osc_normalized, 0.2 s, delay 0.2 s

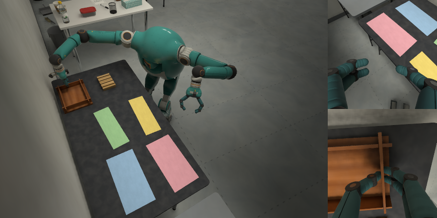R 550 -509 43, -3 -2 -100, -60 -80 4, 0, tips 0 -8 144, 12 8 146, -12 8 146. L 498 422 189, 57 12 -82, 20 -98 0, 56, tips 0 37 134, 12 -36 136, -12 -36 136. Base. Camera 1263 549 1136, -58 -23 -78, -41 91 4

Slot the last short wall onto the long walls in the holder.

[0.000, 0.000, 0.009, 0.000, 0.000, 0.000, 0.94, 0.000, -0.025, 0.002, 0.000, 0.023, 0.001, 0.000, 0.028, 0.002, 0.000, 0.000, 0.000, 0.000, 0.000, 0.000, 0.12, 0.000, 0.000, 0.000, 0.000, 0.000, 0.000, 0.000, 0.000, 0.000, 0.000, 0.000, 0.000]
